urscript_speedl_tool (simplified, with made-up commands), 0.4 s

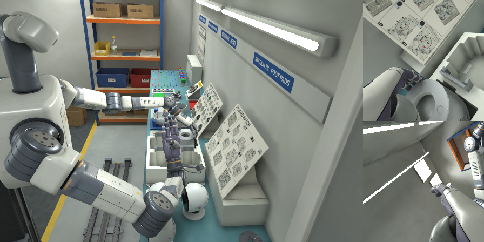R -30 493 891, -30 -95 -7, 5 -8 100, 96, tips 15 -37 106, 21 130 107, 4 130 108, -12 131 104, -30 124 84. L 56 768 1275, 8 100 0, -95 7 29, 96, tips 9 15 121, 21 -103 125, 5 -102 126, -13 -99 122, -28 -113 96. Base. Camera 929, 2 47 88, 100 -4 0

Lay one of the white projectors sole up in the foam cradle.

right: speedl(in_tool([0.000, 0.000, 0.000, 0.00, 0.00, 0.00]), a=5)
right: rq_move(0)
right: set_thumb([0.000, 0.000, 0.000])
right: set_index([0.000, 0.000, 0.000])
right: set_middle([0.000, 0.000, 0.000])
right: set_ring([0.000, 0.000, 0.000])
right: set_little([0.000, 0.000, 0.000])
left: speedl(in_tool([-0.002, -0.003, -0.004, -0.02, 0.00, -0.01]), a=5)
left: rq_move(25)
left: set_thumb([0.000, 0.000, 0.000])
left: set_index([0.000, 0.000, 0.000])
left: set_middle([0.000, 0.000, 0.000])
left: set_ring([0.000, 0.000, 0.000])
left: set_little([0.000, 0.000, 0.000])
set_base([0.000, 0.000, 0.000])
